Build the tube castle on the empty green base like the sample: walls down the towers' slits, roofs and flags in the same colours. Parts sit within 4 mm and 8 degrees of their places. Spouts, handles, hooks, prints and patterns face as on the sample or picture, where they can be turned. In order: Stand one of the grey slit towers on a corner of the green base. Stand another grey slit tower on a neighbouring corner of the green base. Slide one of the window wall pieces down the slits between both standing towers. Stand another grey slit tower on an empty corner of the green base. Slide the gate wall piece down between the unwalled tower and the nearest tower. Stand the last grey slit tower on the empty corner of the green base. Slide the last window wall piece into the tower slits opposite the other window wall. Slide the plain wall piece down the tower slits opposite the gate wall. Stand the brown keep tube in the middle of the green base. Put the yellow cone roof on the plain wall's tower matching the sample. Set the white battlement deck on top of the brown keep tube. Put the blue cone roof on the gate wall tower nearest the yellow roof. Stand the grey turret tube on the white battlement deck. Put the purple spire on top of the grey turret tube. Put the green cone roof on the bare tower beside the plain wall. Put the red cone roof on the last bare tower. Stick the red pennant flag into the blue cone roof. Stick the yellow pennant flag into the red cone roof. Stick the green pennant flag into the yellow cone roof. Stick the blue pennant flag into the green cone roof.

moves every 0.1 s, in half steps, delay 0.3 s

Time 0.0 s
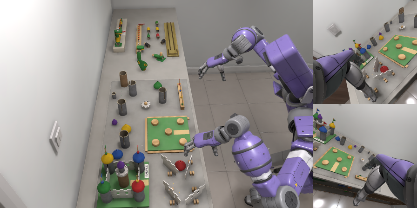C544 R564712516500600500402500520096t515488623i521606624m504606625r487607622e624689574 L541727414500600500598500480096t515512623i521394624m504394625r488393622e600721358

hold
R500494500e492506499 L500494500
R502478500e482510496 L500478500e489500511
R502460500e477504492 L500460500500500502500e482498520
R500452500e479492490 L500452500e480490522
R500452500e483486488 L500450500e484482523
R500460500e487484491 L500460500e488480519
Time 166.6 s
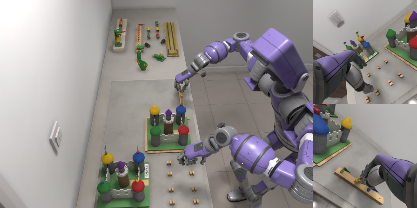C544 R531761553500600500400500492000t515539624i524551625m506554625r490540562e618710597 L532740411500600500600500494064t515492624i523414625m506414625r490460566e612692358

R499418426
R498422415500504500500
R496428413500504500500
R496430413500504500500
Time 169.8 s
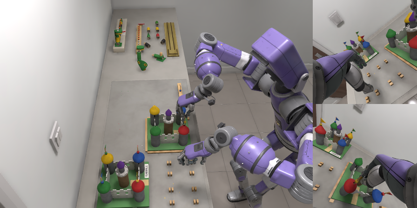C544 R527733470498600500401498511000t516539624i524551626m507553625r490541561e556682544 L532740411500600500600500494064t515492624i523414625m506414625r490460566e612692358

R500510500
hold
hold
hold
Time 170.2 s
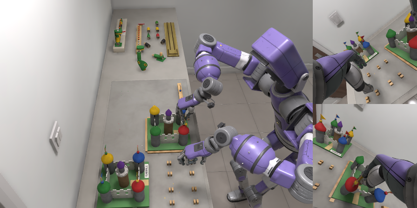C544 R528737470498600500401498511000t516539624i524551626m507553625r490541561e556682544 L532740411500600500600500494064t515492624i523414625m506414625r490460566e612692358

R500494500
R500488500
R500478500
R500472500
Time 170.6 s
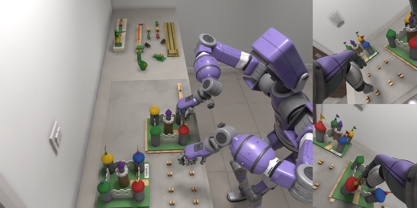C544 R528738470498600500401498511000t516539624i524551626m507554625r490541561e556682544 L532740411500600500600500494064t515492624i523414625m506414625r490460566e612692358

R500472500
R500478500
R500486498
R500494498
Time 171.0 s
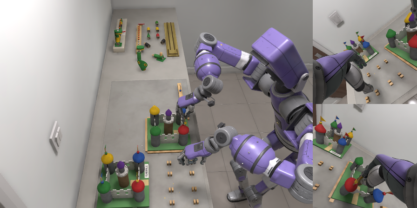C544 R527733470498600500401498511000t516539624i524551626m507553625r490541561e556680544 L532740411500600500600500494064t515492624i523414625m506414625r490460566e612692358

R500498500
hold
hold
hold
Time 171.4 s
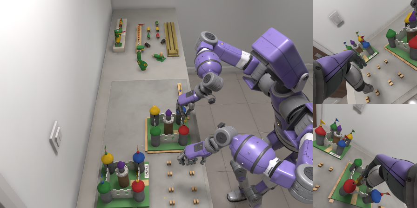C544 R528730470498600500401498511000t516539624i524551626m507553625r490541561e557679544 L532740411500600500600500494064t515492624i523414625m506414625r490460566e612692358

R500502500500500502500
R502502500499500506500
R502504500497500512500
R502504502497500516500
R502504502499498516500
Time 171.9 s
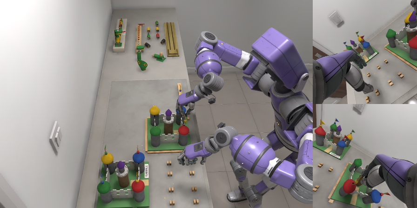C544 R528731470496600500401496511000t516539624i524551626m507553625r490541561e557679544 L532740411500600500600500494064t515492624i523414625m506414625r490460566e612692358

R502504500499498514500
R502502500
hold
hold
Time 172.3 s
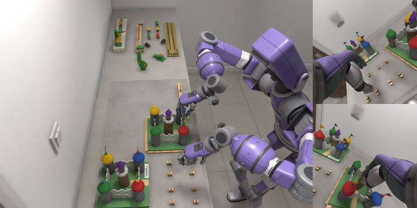C544 R528731470486599498401486510000t516539624i524551626m507553625r490541561e557680545 L532740411500600500600500494064t515492624i523414625m506414625r490460566e612692358

R500500500500500502500
hold
hold
hold
R500502500500502500500
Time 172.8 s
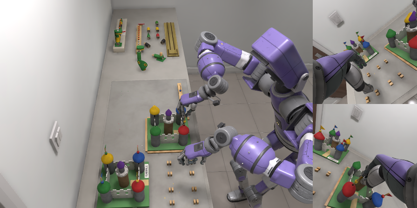C544 R528731471484599498402484510000t516539624i524551626m507553625r490541561e557680545 L532740411500600500600500494064t515492624i523414625m506414625r490460566e612692358

R500504498
R500508498502502500500
R500512500
R500516500
R500522500
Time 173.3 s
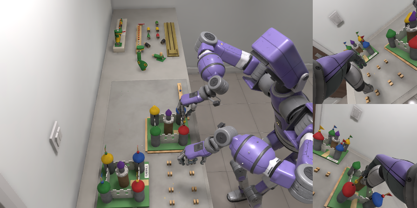C544 R528732470484599498402484511000t516539624i524551626m507553625r490541561e556680544 L532740411500600500600500494064t515492624i523414625m506414625r490460566e612692358

R502524500
R502518500
R502510498
hold
